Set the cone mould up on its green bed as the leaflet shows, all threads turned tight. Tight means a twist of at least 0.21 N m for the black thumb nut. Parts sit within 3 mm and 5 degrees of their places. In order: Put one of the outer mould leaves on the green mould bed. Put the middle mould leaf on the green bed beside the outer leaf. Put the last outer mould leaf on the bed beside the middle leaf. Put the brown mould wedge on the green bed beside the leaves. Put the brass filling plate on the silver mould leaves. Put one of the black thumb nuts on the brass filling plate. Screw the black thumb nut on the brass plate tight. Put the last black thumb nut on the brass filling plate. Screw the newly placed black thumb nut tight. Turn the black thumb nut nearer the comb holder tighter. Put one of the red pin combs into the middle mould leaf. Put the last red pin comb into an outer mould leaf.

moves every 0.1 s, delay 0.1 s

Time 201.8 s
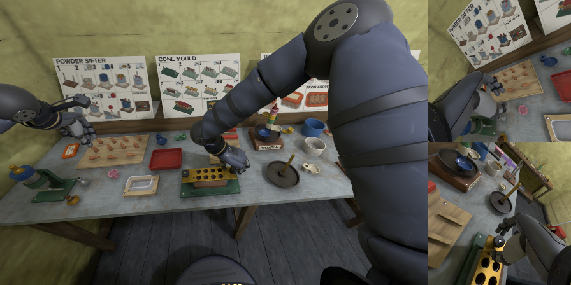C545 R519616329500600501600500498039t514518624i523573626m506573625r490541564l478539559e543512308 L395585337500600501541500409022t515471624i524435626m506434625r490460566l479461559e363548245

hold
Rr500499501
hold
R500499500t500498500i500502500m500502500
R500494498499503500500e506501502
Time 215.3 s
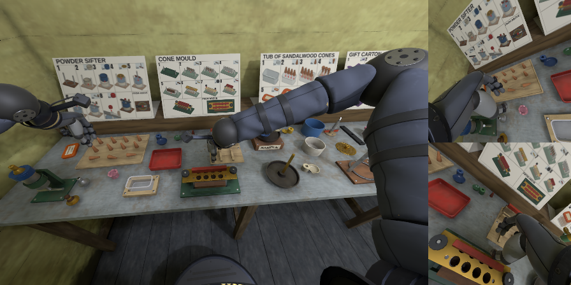C545 R499609343495600497489502599040t515519624i523574625m506575625r490540564l478539557e578526312 L395585337500600501541501409022t515471624i524435626m506434625r490460566l479461559e363548245

R514504551501501498500r500500502e501509503
R514503551e499508503
R514503551502501499500
R513503550
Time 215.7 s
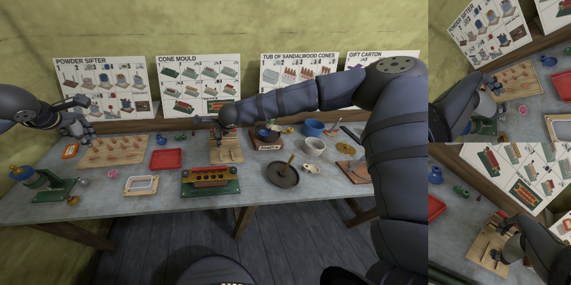C545 R505611365497600498490502600040t515519624i523574625m506575625r490540566l479539559e579530313 L395585337500600501541501409022t515471624i524435626m506434625r490460566l479461559e363548245

R512503549501501499500
R511504544501501498500e487513507
R509505537e487511506
R507506527
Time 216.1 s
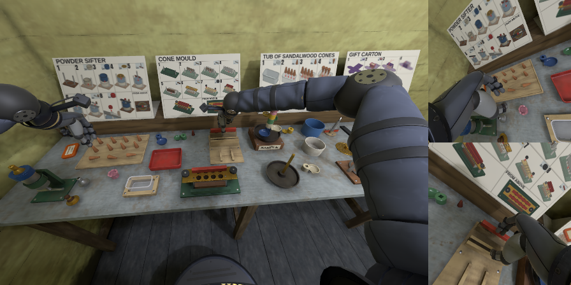C545 R511612385499600499492501600040t515519624i523574625m506575625r490540566l479539559e575536316 L395585337500600501541501409022t515471624i524435626m506434625r490460566l479461559e363548245

R505506518501501500500
R503504509
R500501503501500500500
hold
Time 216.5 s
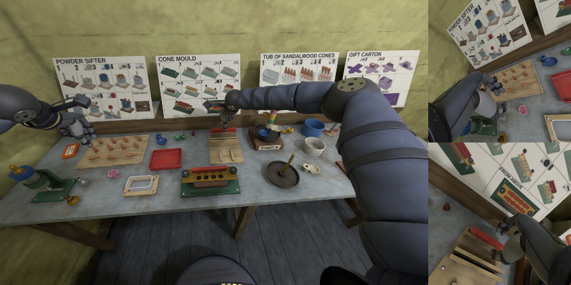C545 R514615394499600499493501600040t515519624i523574625m506575625r490540566l479539559e572540318 L395585337500600501541501409022t515471624i524435626m506434625r490460566l479461559e363548245

hold
R500500500
hold
R500501500t500504500i500497500m500496500
R500504500t500505500i500496500m500495500
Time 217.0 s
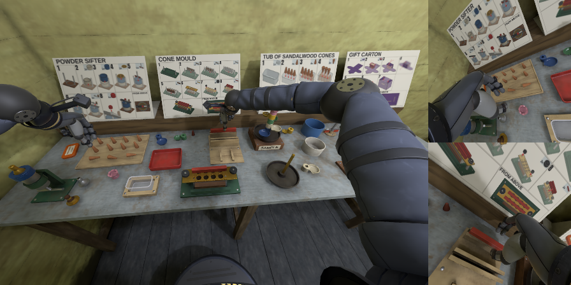C545 R513615394500600500492500600040t515519624i523574625m506575625r490540566l479539559e572540318 L395585337500600501541500409022t515471624i524435626m506434625r490460566l479461559e363548245

R500507500i500496500m500495500
R500509500t500504500i500496500m500495500
R500509500t500503500i500496500m500495500
R500508500t500503500i500496500m500495500
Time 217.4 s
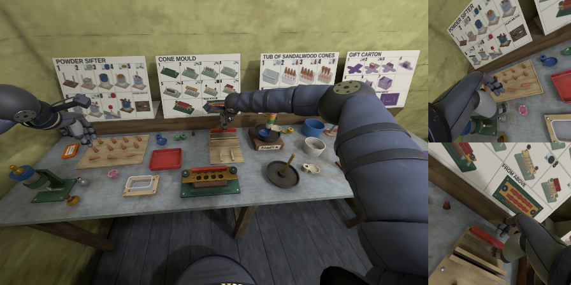C545 R513618394500600500492500600029t515525624i523569625m506568625r490540566l479539559e572541318 L395585337500600501541501409022t515471624i524435626m506434625r490460566l479461559e363548245

R500506500t500504500i500496500m500495500
Rt500504500i500496500m500495500
Rt500504500i500496500m500495500
Rt500504500i500496500m500495500
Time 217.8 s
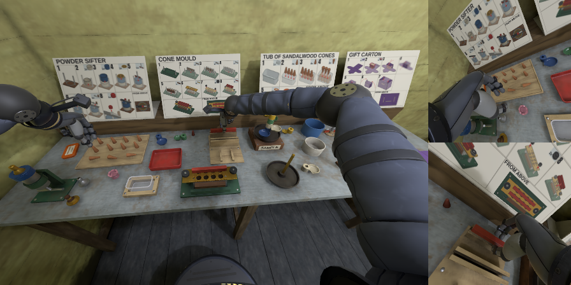C545 R513620394500600500492500600019t515529624i523564625m506562625r490540566l479539559e571543318 L395585337500600501541501409022t515471624i524435626m506434625r490460566l479461559e363548245

Rt500504500i500496500m500495500
Rt500504500i500496500m500495500
Rt500499500i500496500m500500499
Ri500495500m500500499
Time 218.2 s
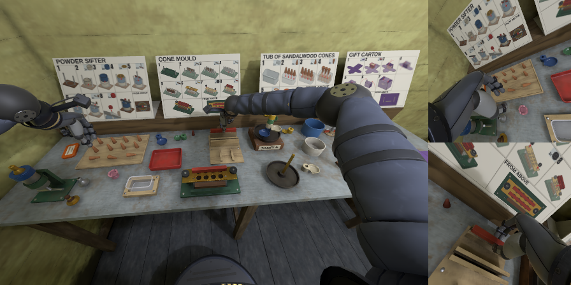C545 R513620394500600500492500600012t515532625i523559625m507558626r490540566l479539559e571543318 L395585337500600501541501409022t515471624i524435626m506434625r490460566l479461559e363548245

Ri500495500
Rt500507498i500499499m500496499
Rt501514497i499497498m499493498r500500498l500500498
R500499499t502519494i498494497m499492497r500500497
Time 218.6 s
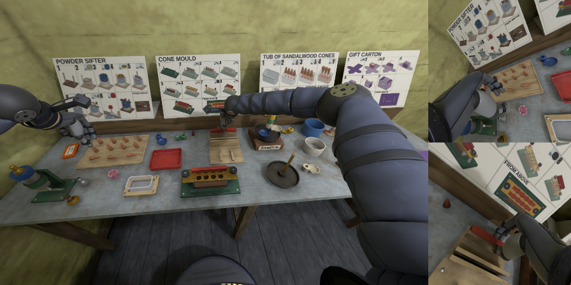C545 R513620394500600500492500600011t515531624i524557626m507557625r490540566l479539559e571543318 L395585337500600501541500409022t515471624i524435626m506434625r490460566l479461559e363548245

R500491499i498492497m499491496l501500497
R500482500r500500497
R500472497501501500500m500490495r500500497l501501497e503482496
R499467492t501516495r500500497e504476494
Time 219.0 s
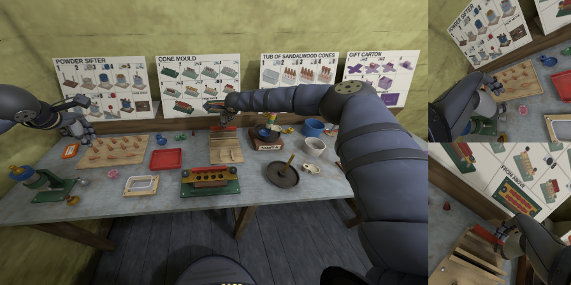C545 R513615394499600500493500600009t515534624i523558625m506557626r490540562l480539556e572541318 L395585337500600501541500409022t515471624i524435626m506434625r490460566l479461559e363548245

R494471476501500499500r500500497l500500498
R491480460502500499500r500500497l500500498
R489487451502500500500
R489490448502500500500e510480490
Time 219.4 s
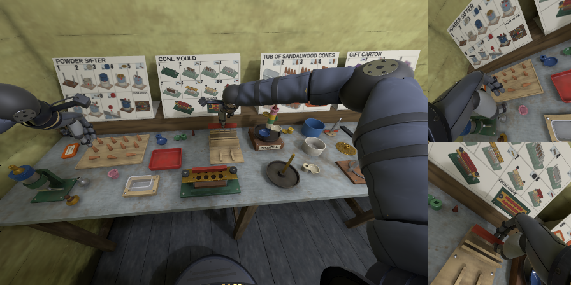C545 R510604382500600503493497600009t515533624i523558625m507557625r491540559l479540553e576531314 L395585337500600501541500409022t515471624i524435626m506434625r490460566l479461559e363548245

R488492447r499501498l500501499e506481491
R488492447501500500500e503483492
R488492448501500500500e501484493
R488492448501500500500r500501499l500501499e496485494
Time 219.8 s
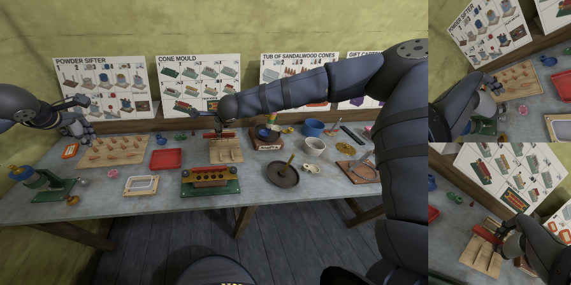C545 R505600360500600506493494600009t515533624i523558625m507557625r490541557l479541552e579523311 L395585337500600500541500409022t515471624i524435626m506434625r490460566l479461559e363548245

R487492447501500500500e492486496
R487492447502500500500e488486496
R488493448r500502499e484486497
R488495450501500500500e480487498
